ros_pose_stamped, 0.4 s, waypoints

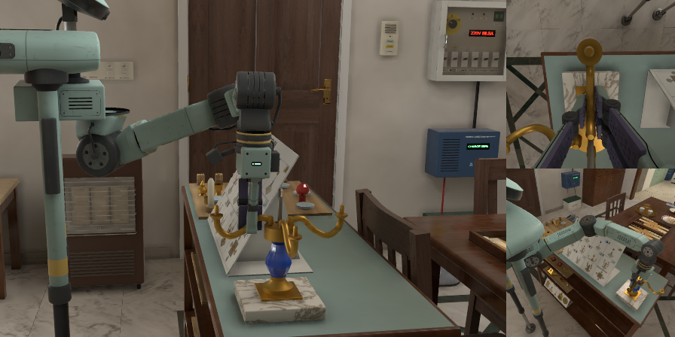R 459 -531 170, -2 0 -100, 13 99 -1, 11. Base. Camera 139 -1622 515, 28 94 -21, 96 -28 2
pose: {position: {x: 0.4594, y: -0.5311, z: 0.1699}, orientation: {x: -0.066, y: -0.998, z: 0.002, w: 0.009}}
gripper: {position: 0.0108}
base: {forward: 0.0000, left: 0.0000, turn_left: 0.000}

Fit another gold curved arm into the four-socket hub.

pose: {position: {x: 0.4593, y: -0.5312, z: 0.1666}, orientation: {x: -0.066, y: -0.998, z: 0.002, w: 0.009}}
gripper: {position: 0.0000}
base: {forward: -0.0002, left: -0.0001, turn_left: 0.000}
